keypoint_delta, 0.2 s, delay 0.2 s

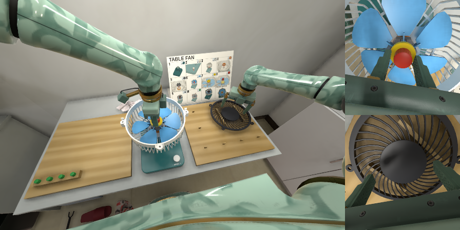R 345 492 427, 0 100 0, 90 0 -43, 110. L -65 370 267, 0 100 0, -1 0 100, 42. Base. Camera 1366, 0 79 61, 100 0 0

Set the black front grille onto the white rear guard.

L500501500500499458499499542 B500500500
